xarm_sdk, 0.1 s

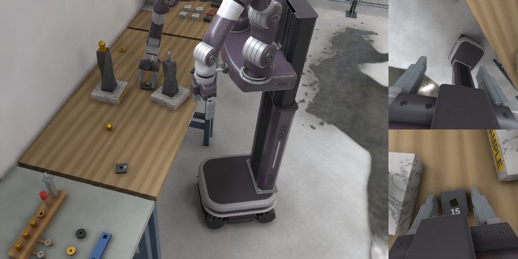R 499 -183 20, 25 62 -75, 93 -37 1, 63. L 302 358 323, 1 0 -100, 29 -96 0, 94. Base. Camera 496 1361 1224, -11 -70 -71, -99 14 2
right.set_servo_cartesian([499.4, -182.9, 19.5, 179.5, -41.8, 68.4])
right.set_gripper_position(571)
left.set_servo_cartesian([302.0, 357.8, 322.5, 179.9, -0.4, 17.1])
left.set_gripper_position(850)
base.move(0.0, 0.0, 0.0)

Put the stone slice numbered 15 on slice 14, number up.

right.set_servo_cartesian([499.7, -183.6, 18.6, 179.5, -41.8, 68.4])
right.set_gripper_position(327)
left.set_servo_cartesian([302.4, 357.8, 322.4, 179.9, -0.4, 17.1])
base.move(-0.1, 0.0, 0.0)
